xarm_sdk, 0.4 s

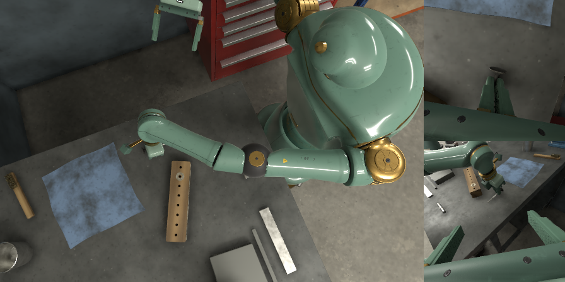R 496 -291 225, 51 66 -55, 81 -59 4, 110. L 689 -71 23, 24 0 -97, -1 -100 0, 4. Camera 571 200 976, -9 -22 -97, -93 36 0
right.set_servo_cartesian([496.2, -291.0, 225.2, 176.1, -56.3, 57.2])
right.set_gripper_position(850)
left.set_servo_cartesian([688.8, -70.7, 22.9, 180.0, -14.1, -0.5])
left.set_gripper_position(31)

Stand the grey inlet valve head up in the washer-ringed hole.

right.set_servo_cartesian([496.1, -290.7, 225.4, 176.0, -56.3, 57.3])
left.set_servo_cartesian([696.5, -67.4, 54.0, 180.8, -27.0, -5.3])
left.set_gripper_position(0)
